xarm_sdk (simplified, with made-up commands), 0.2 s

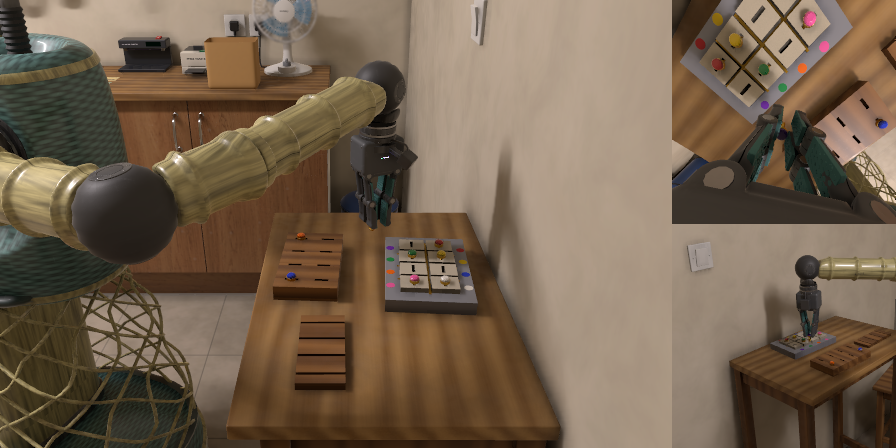R 731 78 104, -1 0 -100, -70 -71 0, 14. Camera 1008 -863 571, -31 84 -45, 94 35 0
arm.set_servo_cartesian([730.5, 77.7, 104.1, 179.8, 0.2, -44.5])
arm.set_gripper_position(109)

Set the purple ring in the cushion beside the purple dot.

arm.set_servo_cartesian([759.8, 89.3, 102.4, 180.3, 0.2, -60.2])
arm.set_gripper_position(65)
